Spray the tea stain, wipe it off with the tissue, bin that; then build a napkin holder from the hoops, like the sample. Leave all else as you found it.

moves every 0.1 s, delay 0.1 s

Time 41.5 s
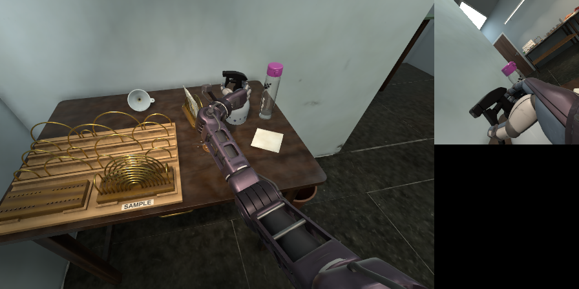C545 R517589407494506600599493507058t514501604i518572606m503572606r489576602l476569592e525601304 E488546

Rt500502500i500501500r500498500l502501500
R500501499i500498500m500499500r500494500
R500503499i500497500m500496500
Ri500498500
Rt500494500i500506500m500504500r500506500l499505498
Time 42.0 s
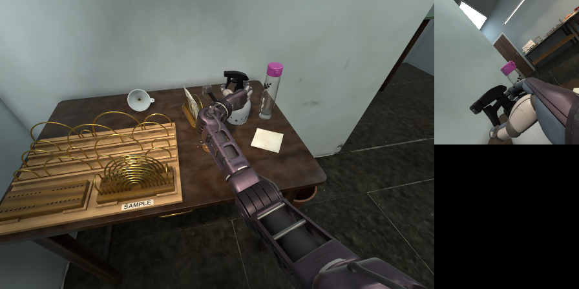C545 R517590407494506600599492507063t513502604i518576605m503578605r489577602l477578591e525601303 E488546

R499500499t499485498i500511500m500513500r500514500l500509496
Rt499485497m500515500r500512500
Rt500492499i500507499m500509500l500506497
Rt500499500m500501500
hold
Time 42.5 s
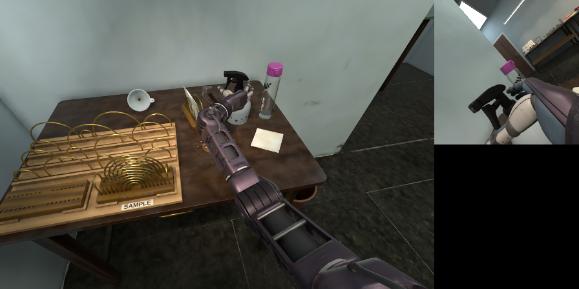C545 R517590407494506600599492507080t512487602i518587605m503592605r489590603l477586587e525601303 E488546

hold
hold
R502499493
R504499486
R505500475
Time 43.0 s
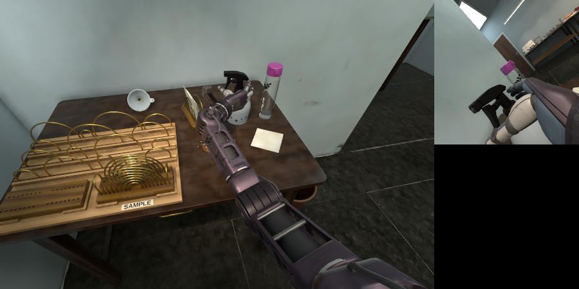C545 R517590406494506600599492507080t512489603i518589604m503590605r489590602l477588586e526602303 E488546

R503499468
R501499466
R501499470t500506501i500495501m500494500r500494500l500496502
R504502475499498497500t500512501i500488501m500488500r500488500l500491505
R507503479497494494500t500512501i500487501m500488500
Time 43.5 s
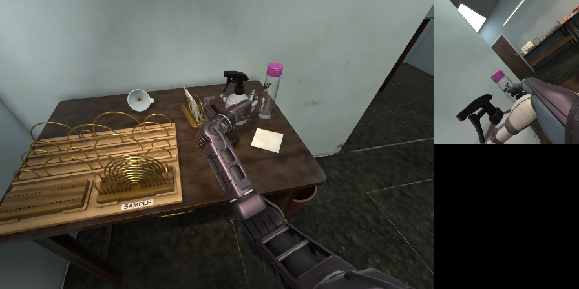C545 R519590392494506600599492507080t512490603i518588605m503589605r489589603l477587586e529613293 E488546

R508503486495490491500t500511500i500490500m500489500r500489500l500493503e527513487
R507502492493488488500t500510501i500497500m500498500r500495500l500495502e535507494
R507503496493487487500t500504500i500497500m500496500e537503497
R508503497493487487500t501510500i500496500m500497500r500499500e536501496
R508503497493487488500t501519498i500490500m500493500e534499497
